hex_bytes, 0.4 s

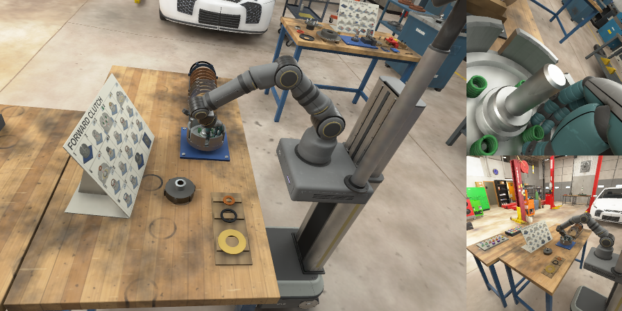R 43 739 991, 1 100 3, 69 -3 72, 17, tips 12 25 105, 20 54 106, 6 54 105. Base. Camera 1660, 11 63 77, 99 -17 0

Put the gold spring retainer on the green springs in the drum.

8088017D1800800800B77800800800800800800800800800800800800
